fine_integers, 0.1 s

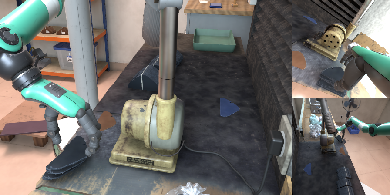R 701 -325 824, 1 2 -100, 77 64 2, 77, tips 21 10 153, 30 106 155, 6 107 155. Camera 1247 -460 1236, -74 47 -48, 53 85 0
70099,-32496,82420,13328,28378,327,7669,2135,950,15344,2980,10631,15455,583,10688,15458

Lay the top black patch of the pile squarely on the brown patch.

70186,-32555,81998,13334,28371,318,7680,2148,916,15344,2977,10636,15451,579,10666,15455
